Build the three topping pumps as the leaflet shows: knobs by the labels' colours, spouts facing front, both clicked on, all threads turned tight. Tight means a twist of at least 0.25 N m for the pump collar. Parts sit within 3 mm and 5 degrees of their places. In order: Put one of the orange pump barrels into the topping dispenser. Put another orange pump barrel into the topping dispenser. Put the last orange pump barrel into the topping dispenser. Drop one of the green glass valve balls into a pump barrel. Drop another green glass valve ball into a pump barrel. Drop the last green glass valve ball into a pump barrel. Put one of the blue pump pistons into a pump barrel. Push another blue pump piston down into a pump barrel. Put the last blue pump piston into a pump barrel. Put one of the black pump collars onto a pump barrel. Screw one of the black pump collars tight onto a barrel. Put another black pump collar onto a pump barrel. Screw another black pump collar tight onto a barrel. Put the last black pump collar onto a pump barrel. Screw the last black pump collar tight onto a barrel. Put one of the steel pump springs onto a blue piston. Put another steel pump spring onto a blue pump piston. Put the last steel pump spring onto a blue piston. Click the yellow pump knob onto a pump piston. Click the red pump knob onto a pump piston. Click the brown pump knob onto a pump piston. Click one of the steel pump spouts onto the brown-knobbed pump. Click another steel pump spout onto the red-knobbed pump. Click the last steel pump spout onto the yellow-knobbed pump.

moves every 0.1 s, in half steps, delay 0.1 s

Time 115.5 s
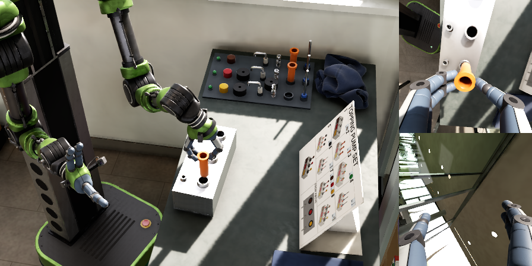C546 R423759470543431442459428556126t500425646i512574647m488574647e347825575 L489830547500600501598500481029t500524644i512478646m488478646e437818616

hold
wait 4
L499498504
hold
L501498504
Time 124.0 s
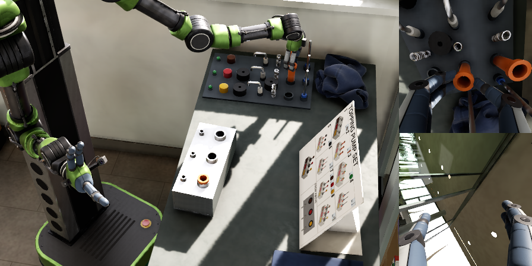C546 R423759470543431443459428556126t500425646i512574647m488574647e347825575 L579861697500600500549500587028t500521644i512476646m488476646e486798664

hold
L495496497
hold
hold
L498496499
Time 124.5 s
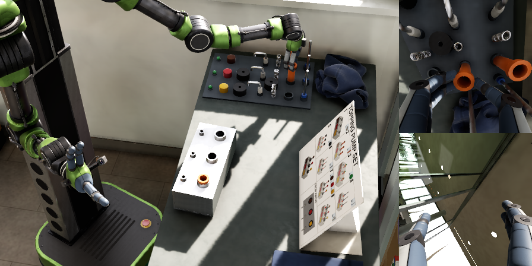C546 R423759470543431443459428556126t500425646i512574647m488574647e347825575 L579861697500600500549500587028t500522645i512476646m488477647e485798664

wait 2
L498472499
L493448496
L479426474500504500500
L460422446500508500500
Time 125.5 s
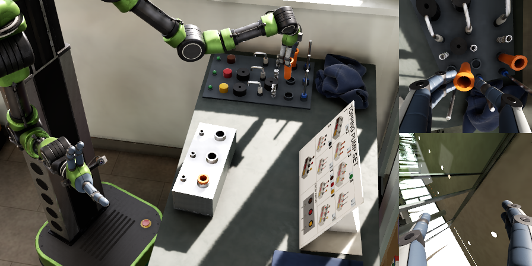C546 R423759470543431443459428556126t500425646i512574647m488574647e347825575 L571846684501600500555499584028t500522645i512476646m488477647e475809657

L420462381500520502500
L420462381499522502500
L418464382499522502500
L418466382499524502500
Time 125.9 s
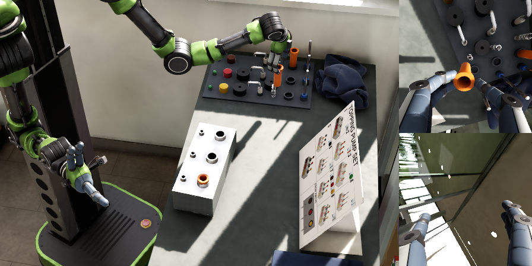C546 R423759470543431443459428556126t500425646i512574647m488574647e347825575 L560841667501600501562499578028t500522645i512476646m488477647e467814652

L418468380500524500500
L420470379500526500500
L420472379498528500500
L420474381499530502500
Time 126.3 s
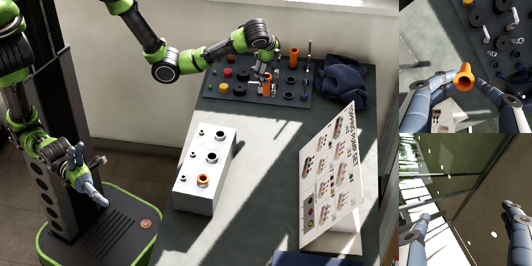C546 R423759470543431443459428556126t500425646i512574647m488574647e347825575 L547836649501600501572499569028t500522645i512476646m488477647e457819646

L420476381499530502500
L420478381500532502500
L420480379500532500500
L418482380498534500500
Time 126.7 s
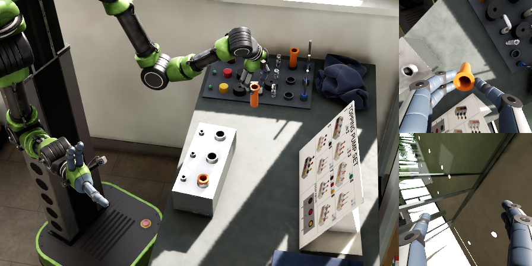C546 R423759470543431443459428556126t500425646i512574647m488574647e347825574 L535832629500600500582500557028t500522645i512476646m488477647e450821641

L418484380498536500500
L418486382498536500500
L420488381498536500500
L420490381499536502500
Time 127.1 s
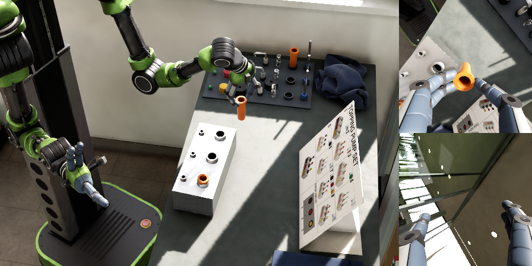C546 R423759470543431442459428556126t500425646i512574647m488574647e347825574 L522829610501600500592499540028t500522645i512476646m488477647e443823638

L418492382500538502500m500515495
L418492380500538500500
L418492382498538500500
L421496385498536500500
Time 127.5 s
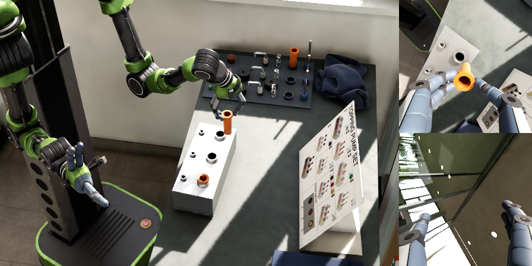C546 R423759470543431442459428556126t500425646i512574647m488574647e347825574 L507828589501600501598499518028t500522645i512476646m488477647e438823632

L434506405499530502500
L450514428499524502500
L469514458
L485508479498508500500
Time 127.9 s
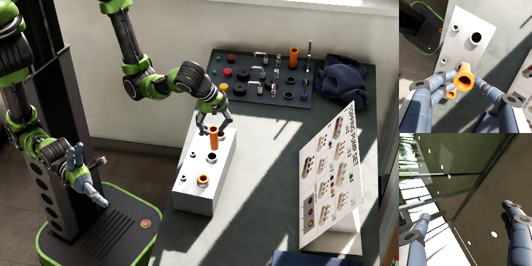C546 R423759470543431442459428556126t500425646i512574647m488574647e347825574 L497829574500600500600500501028t500522645i512476646m488477647e436823629

hold
L498500500
Lt500486496
hold
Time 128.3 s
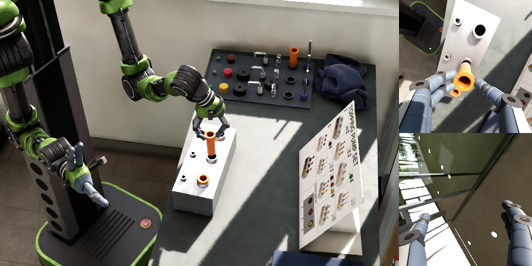C546 R423759470543431443459428556126t500425646i512574647m488574647e347825574 L496830572500600500600500499028t500522645i512476646m488477647e436823629

hold
hold
L501500504
hold
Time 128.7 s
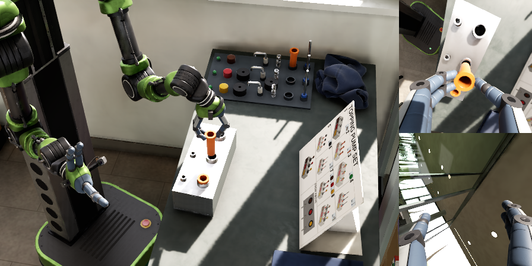C546 R423759470543431443459428556126t500425646i512574647m488574647e347825574 L496830572500600500600500499028t500523645i512477646m488478646e436823629

hold
hold
L499500502
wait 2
L500508502500500502500
L502522501502500501500
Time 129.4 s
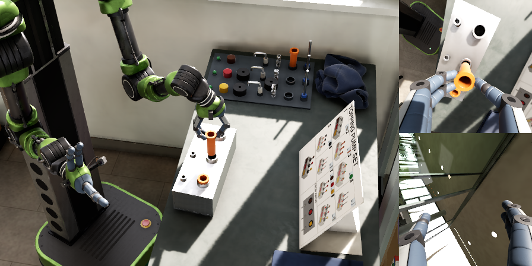C546 R423759470543431443459428556126t500425646i512574647m488574647e347825574 L497830572500600500600500499028t500523645i512477646m488478646e436823629

L504542501
L502560501
L500582502
L499596502
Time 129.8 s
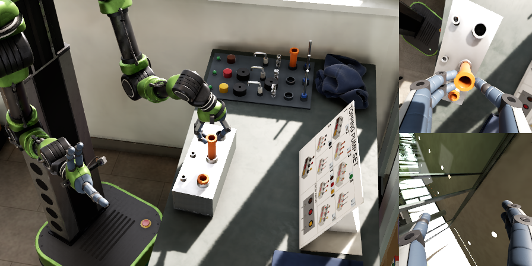C546 R423759470543431442459428556126t500425646i512574647m488574647e347825574 L497836572499600501600501499028t500523645i512477646m488478646e435824631

L499596502
L498584500
L498556500
hold
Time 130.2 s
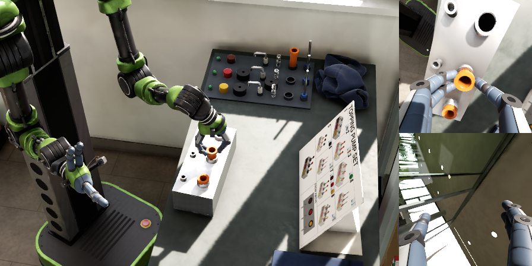C546 R423759470543431443459428556126t500425646i512574647m488574647e347825574 L497850572499600501600501499028t500523645i512477646m488478646e431825636

hold
L499502502
hold
hold
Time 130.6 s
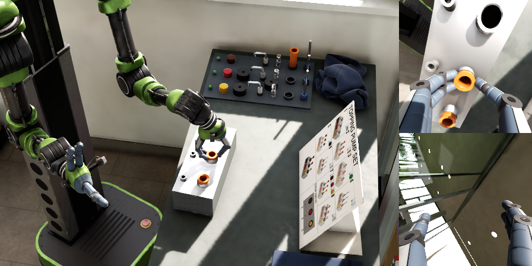C546 R423759470543431443459428556126t500425646i512574647m488574647e347825574 L497854572499600501600501499028t500523645i512477646m488478646e430825637

Lt500492498i500507498m500507498
L499498502t500501500i500501500m500501500
Lt500501500i500499500m500499500
L501496504t500502500i500497500m500497500
L504478509500498500500t500503500i500496500m500496500
L511460522500496500500t500508500i500492500m500492500
L530454555500488500500t500510500i500490500m500488500
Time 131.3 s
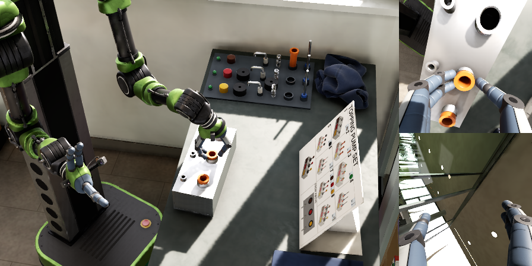C546 R423759470543431443459428556126t500425646i512574647m488574647e347825574 L498852573499600501600501499036t500527646i512474647m488474646e430825637

L548460587500482500500m500489500
L562472613500476500500i500496500m500495500
L569480625500474500500m500499500
L570486629500472498500m500502500
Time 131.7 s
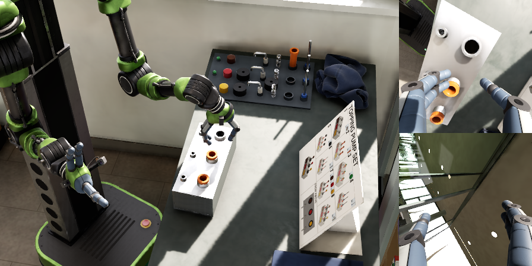C546 R423759470543431443459428556126t500425646i512574647m488574647e347825574 L505846586499600500600501509054t500536646i512465647m488463647e431825638

L572488629500470498500
L572490629500470498500m500501500
L572490629501470498500
L572490631501472498500
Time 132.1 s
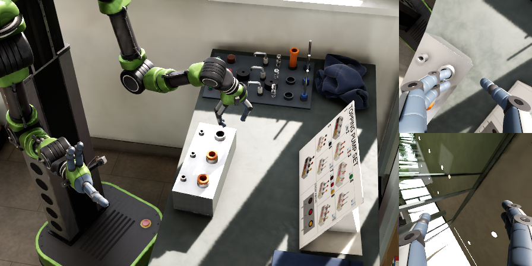C546 R423759470543431443459428556126t500425646i512574647m488574647e347825574 L519845608499600499596501527054t500536646i512465647m488465647e434825642

L571490631501472498500
L571492631501474498500
L570494629501474498500
L572496629502476500500
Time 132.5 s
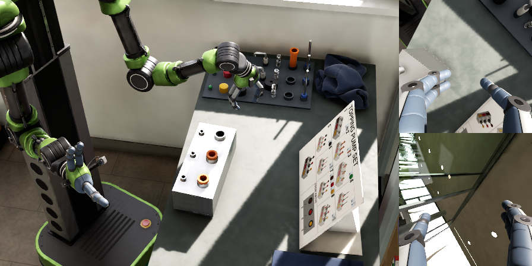C546 R423759470543431443459428556126t500425646i512574647m488574647e347825574 L531843629500600500591500541054t500536646i512465647m488465647e440825645

L572498629502478500500
L572500629500478500500
L572502629500480498500
L570504629500480498500
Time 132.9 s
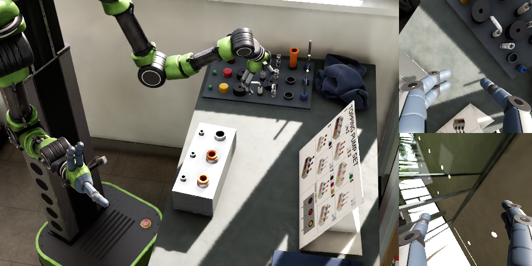C546 R423759470543431443459428556126t500425646i512574647m488574647e347825574 L543844649499600499585501552054t500536646i512465647m488465647e449822648

L570504631501482498500
L570506629502484500500
L572508629502486500500
L572512629502486500500
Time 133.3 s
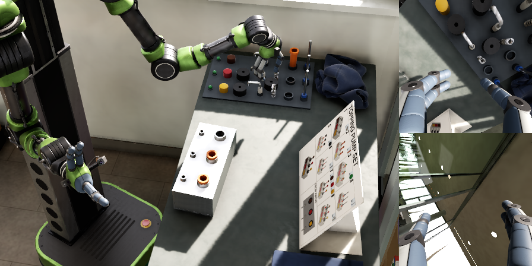C546 R423759470543431443459428556126t500425646i512574647m488574647e347825574 L553845667500600499581501559054t500536646i512465647m488465647e457819652

L570512629501488498500
L570514627501488498500
L570512627501490498500
L570512627501490498500
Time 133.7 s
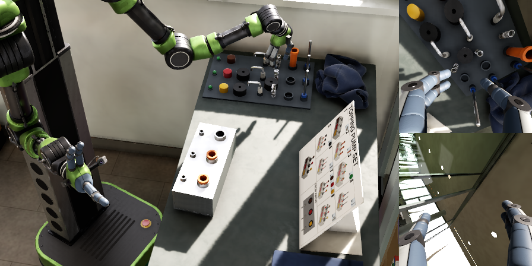C546 R423759470543431443459428556126t500425646i512574647m488574647e347825575 L565847688499600500577501564054t500536646i512465647m488465647e468813660

L570512627501492498500
L569514625500492498500
L568516621
L557522601
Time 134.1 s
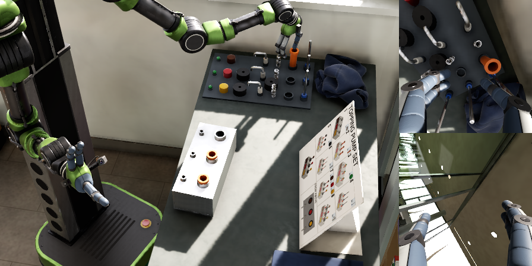C546 R423759471543431443459428556126t500425646i512574647m488574647e347825575 L577850708500600499573501568054t500536646i512465647m488465647e480802669

L541526577501498498500
L523520544
hold
hold
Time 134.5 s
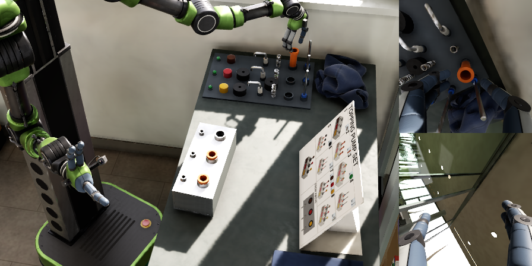C546 R424759471543431443459428556126t500425646i512574647m488574647e347825575 L584854720500600499573501569054t500536646i512465647m488465647e490789678

hold
L498498499
hold
L498502499t500496500i500504500m500504500
L498512499t500495500i500505500m500505500
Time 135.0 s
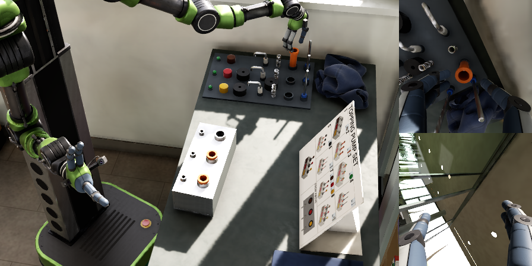C546 R423759470543431443459428556126t500425646i512574647m488574647e347825575 L584854720500600500573500569053t500536646i512465647m488465647e490788678

L495524497t500495500i500505500m500505500
L495532497t500495500i500505500m500505500
L495534497t500495500i500505500m500505500
L498526499t500495500i500505500m500505500
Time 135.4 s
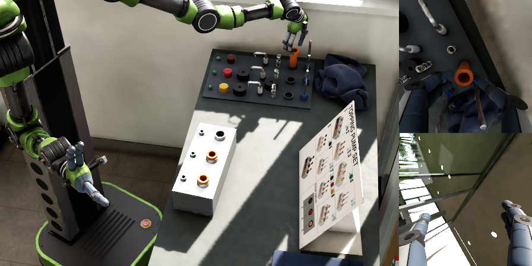C546 R423759470543431443459428556126t500425646i512574647m488574647e347825575 L584858720500600500573500569043t500530646i512470647m488470647e491788678

Lt500495500i500505500m500505500
L498504499500500500500t500495500i500505500m500505500
L496498499t500495500i500505500m500505500
Lt500497499i500502499m500502499
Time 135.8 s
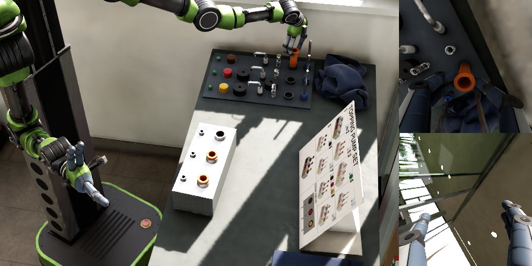C546 R423759471543431443459428556126t500425646i512574647m488574647e347825575 L584861720500600500573500569032t500525646i512475647m488475647e492786678

Lt500491497i500507498m500506498
Lt500484494i500512496m500511496
Lt500483493i500514496m500513496
Lt500483494m500514496
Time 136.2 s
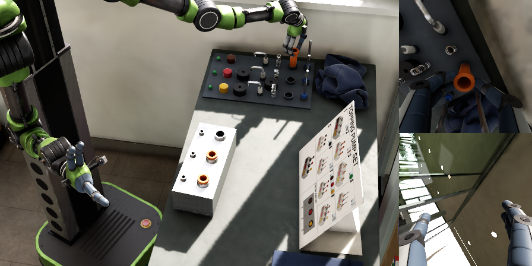C546 R423759471543431443459428556126t500425646i512574647m488574647e347825575 L584861720500600500573500569029t500523645i512476646m488476646e492786678

Lt500484495i500514496
hold
hold
L498494499
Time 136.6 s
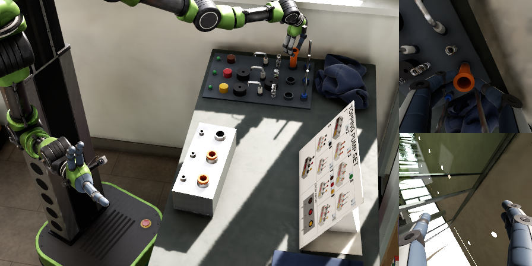C546 R423759470543431443459428556126t500425646i512574647m488574647e347825575 L584861720500600500573500569028t500522645i512477646m488476646e492786678

L495494497
hold
hold
hold
hold
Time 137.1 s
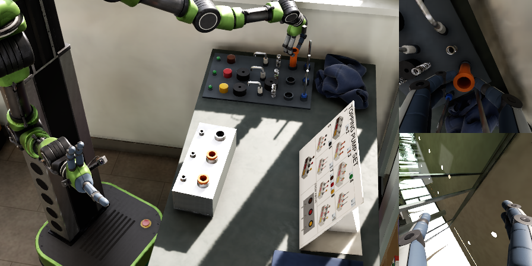C546 R423759470543431443459428556126t500425646i512574647m488574647e347825575 L584861720500600500573500569028t500522645i512477646m488476646e491787678

L498470499
L494444493
L478424470
L456420438500504500500
L437428408500506500500
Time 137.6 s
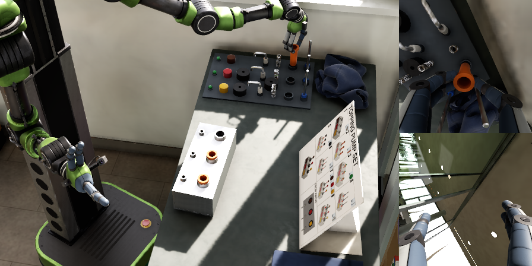C546 R424759471543431443459428556126t500425646i512574647m488574647e347825575 L583855719500600500572500569028t500522645i512477646m488476646e489790677

L426440388500508500500
L420450379500510502500
L417456376500510502500
L415460376499512502500
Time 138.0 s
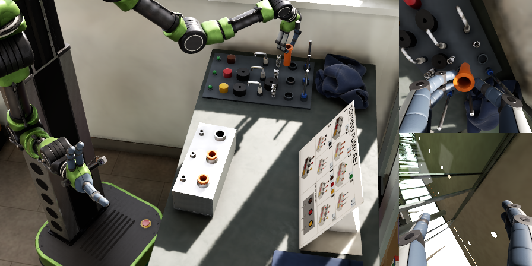C546 R423759470543431442459428556126t500425646i512574647m488574647e347825575 L573845703501600500575499566028t500522645i512477646m488476646e478805668

L414462375498512500500
L416464374498514500500
L416464372499514502500
L416466372500516502500
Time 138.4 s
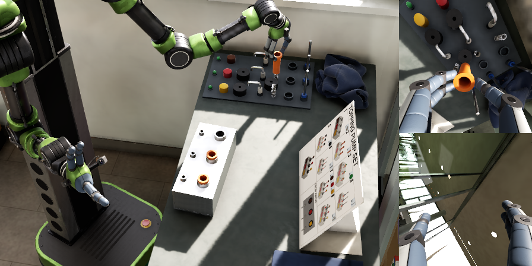C546 R423759470543431443459428556126t500425646i512574647m488574647e347825574 L560839684501600500579499561028t500522645i512477646m488476646e466814659

L416468372500518502500
L416472372500520500500
L416474374498520500500
L416478372499522502500
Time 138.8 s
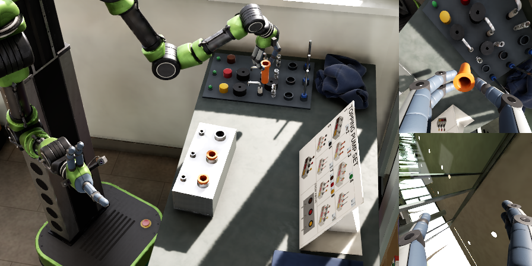C546 R423759470543431443459428556126t500425646i512574647m488574647e347825574 L547834664501600501585499553028t500522645i512477646m488476646e456819652

L416480372499524502500
L416482372499526502500
L416484372498528500500
L416486372498530500500
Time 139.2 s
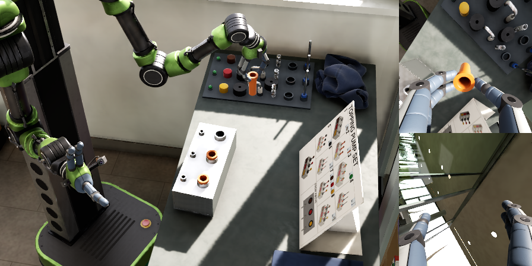C546 R423759470543431443459428556126t500425646i512574647m488574647e347825574 L534830644500600500591499542028t500522645i512477646m488476646e447823647

L416490372498532500500
L416490372500532502500
L416490374500534502500
L416492374500534502500
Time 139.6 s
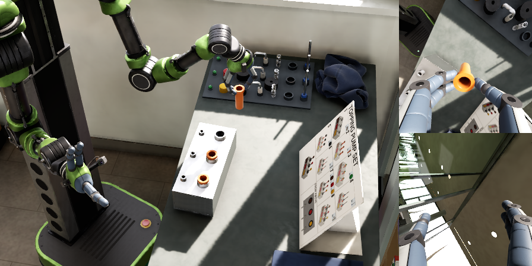C546 R423759470543431442459428556126t500425646i512574647m488574647e347825574 L521828623501600500596499526028t500522645i512477646m488476646e439825643

L419496377498534500500
L430506397498530500500
L446514422498524500500
L466514453
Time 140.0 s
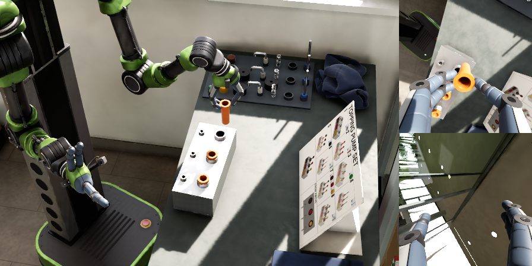C546 R423759470543431442459428556126t500425646i512574647m488574647e347825574 L508828604501600501600499508028t500522645i512477646m488476646e434825641

hold
hold
L498502499
hold
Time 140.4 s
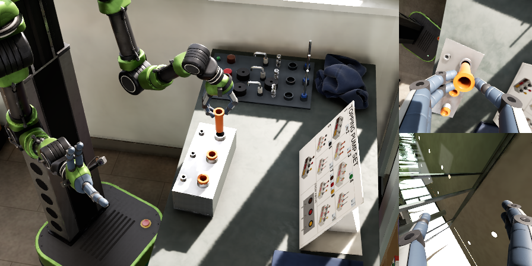C546 R423759470543431443459428556126t500425646i512574647m488574647e347825574 L504830598500600500600500502028t500522645i512477646m488476646e432826641

hold
hold
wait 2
L501500504
hold
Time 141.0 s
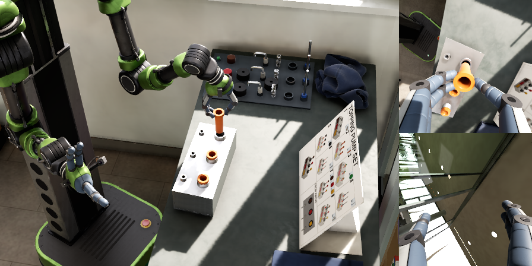C546 R423759470543431443459428556126t500425646i512574647m488574647e347825574 L504830598500600500600500502028t500522645i512477646m488476646e432826641

hold
hold
Lt500485495i500515495
hold
hold
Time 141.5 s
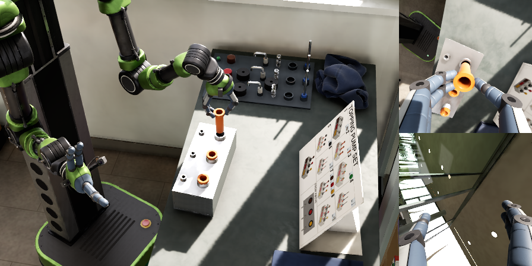C546 R423759470543431443459428556126t500425646i512574647m488574647e347825574 L504830598500600500600500502028t500522645i512477646m488476646e432826641

L501508504499500502500
L503520505499500504500
L503542505
L503562503
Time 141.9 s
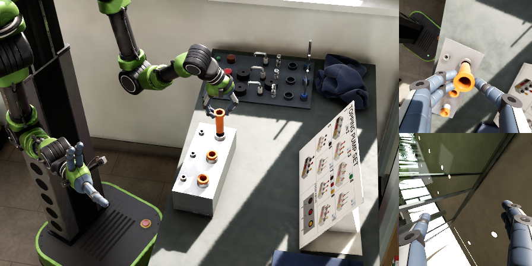C546 R423759470543431443459428556126t500425646i512574647m488574647e347825574 L504831598499600500600501502028t500522645i512477646m488476646e432826641

L500584502
L499596502
L497596503
L499582502
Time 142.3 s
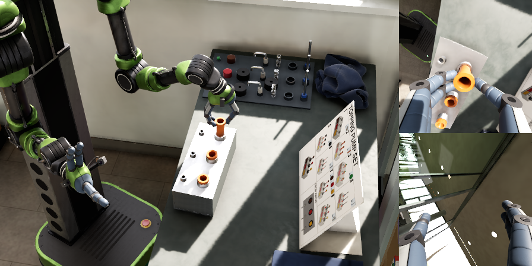C546 R423759470543431443459428556126t500425646i512574647m488574647e347825574 L505845599498600500600502502028t500522645i512477646m488476646e426827646

L498556500
hold
hold
L499502502
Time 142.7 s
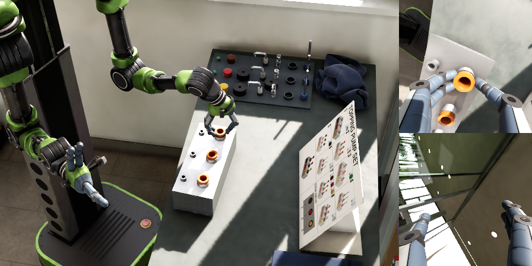C546 R423759470543431442459428556126t500425646i512574647m488574647e347825574 L505854598498600500600502502028t500522645i512477646m488476646e424827647

hold
hold
Lt500493498i500507498m500507498
L499498502t500501500i500501500m500501500
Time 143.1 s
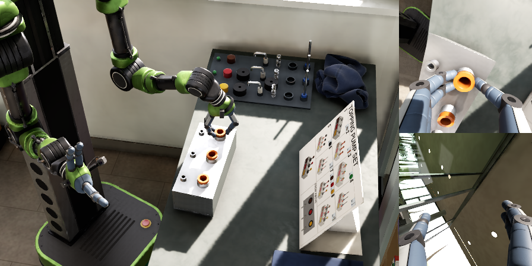C546 R423759470543431442459428556126t500425646i512574647m488574647e347825574 L505854598498600500600502502028t500522645i512477646m488476646e424827647

Lt500501500i500499500m500499500
L499496504t500502500i500497500m500497500
L498478511500496500500t500503500i500496500m500496500
L496462528500492500500t500506500i500494500m500494500
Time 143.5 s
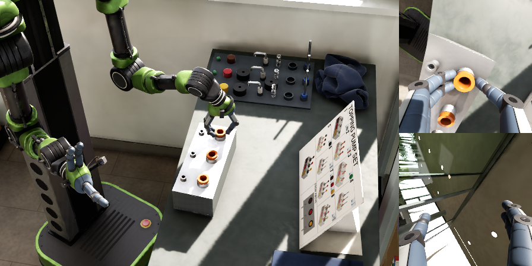C546 R423759470543431443459428556126t500425646i512574647m488574647e347825574 L505854599498600500600502502034t500525645i512474647m488474646e424827648

L493460563500480498500t500506500
L487474602500468498500i500497500m500497500
L486490631501458498500m500499500
L485502643501452498500
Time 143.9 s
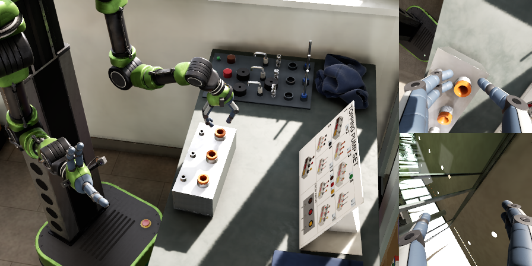C546 R423759470543431443459428556126t500425646i512574647m488574647e347825574 L504849609499600499599501514045t500531645i512469647m488469646e422827649

L485510643501450498500
L484516638501448498500
L485520633502448500500
L486524631502448500500
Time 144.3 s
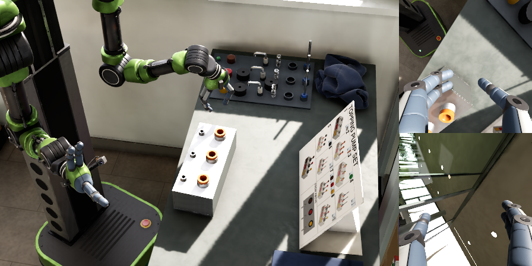C546 R423759470543431443459428556126t500425646i512574647m488574647e347825574 L502850632500600499592500540045t500532645i512469647m488469646e412827654

L486526629502448500500
L487530626502448500500
L487532625502448500500
L486534623502450500500
